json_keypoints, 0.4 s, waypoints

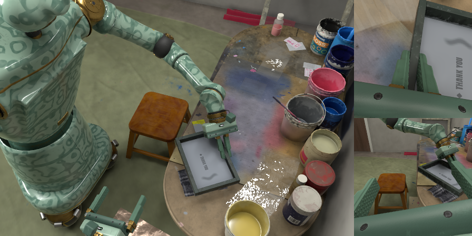R 544 -188 213, -8 99 -7, 96 9 25, 110. L 734 147 58, 51 -55 -67, -74 -67 -1, 12. Camera 831 -437 1012, -27 55 -79, 90 43 -1
{"right": {"points": [552.8, -307.5, 221.9, 481.1, -194.0, 197.0, 606.3, -182.2, 229.8]}, "left": {"points": [673.3, 212.1, 137.8, 722.1, 135.8, 57.5, 745.9, 157.4, 57.8]}}

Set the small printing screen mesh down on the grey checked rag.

{"right": {"points": [552.6, -307.7, 222.0, 480.9, -194.3, 197.1, 606.1, -182.5, 230.0]}, "left": {"points": [687.0, 167.9, 105.4, 736.5, 93.4, 24.8, 751.9, 106.1, 25.0]}}
